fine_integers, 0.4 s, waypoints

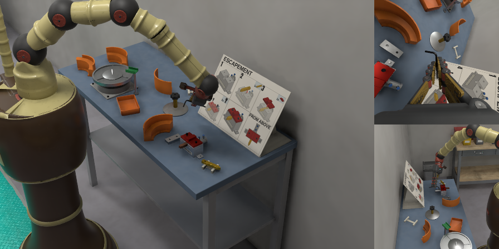R 622 -259 159, 19 68 -71, 60 50 63, 4. Base. Camera -356 -1878 1380, 41 71 -58, 86 -51 -1
62219,-25942,15853,-10130,-26591,-11621,440,0,0,0

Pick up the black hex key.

57867,-37736,16033,-14617,-27859,-16478,0,-1,-6,0
